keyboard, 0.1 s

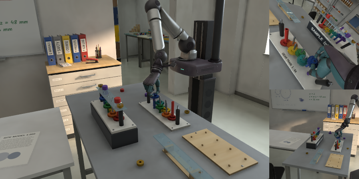R 94 446 1121, 8 99 -7, -67 0 -74, 12, tips 18 28 107, 18 65 108, 7 45 63, -10 43 56, -22 42 51. Base. Camera 532, -1 34 94, 100 4 0

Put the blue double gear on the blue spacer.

> f2 x12
